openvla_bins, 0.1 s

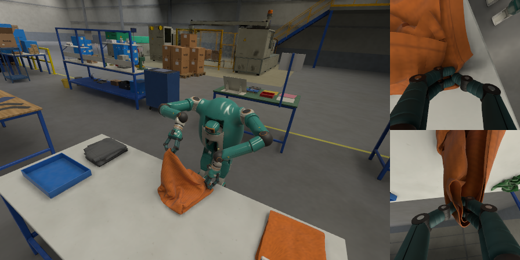R -157 134 1103, -33 91 -26, 87 19 -45, 0, tips 0 -4 141, 12 6 144, -12 6 144. L 105 380 1243, -19 91 38, 87 -2 49, 0, tips 0 3 137, 12 -8 141, -12 -7 141. Base. Camera 909, 5 -89 -45

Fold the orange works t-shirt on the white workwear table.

128 128 128 128 128 128 0 128 128 128 128 128 128 128 128 128 128 129 128 128 128 129 0 128 128 128 128 128 128 128 128 128 128 128 128
